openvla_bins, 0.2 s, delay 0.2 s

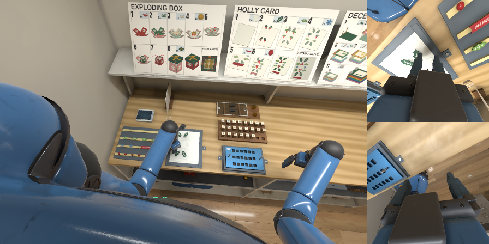R 529 221 808, 0 53 85, 92 33 -21, 94. L -60 148 951, 0 53 85, -60 -68 43, 29. Base. Head 23 58. Camera 919, 0 -53 -85

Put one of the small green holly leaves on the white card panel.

128 128 128 128 128 128 255 96 113 135 128 141 151 87 128 128 128 128 128
